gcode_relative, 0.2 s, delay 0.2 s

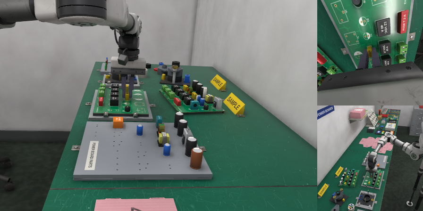R 655 160 26, 0 0 -100, -100 0 0, 11. Base. Camera 620 -818 342, 14 93 -34, 99 -12 7

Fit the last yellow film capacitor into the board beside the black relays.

G91 G1 X0.0 Y0.0 Z0.0 A0.0 B0.0 C0.0 S25.9
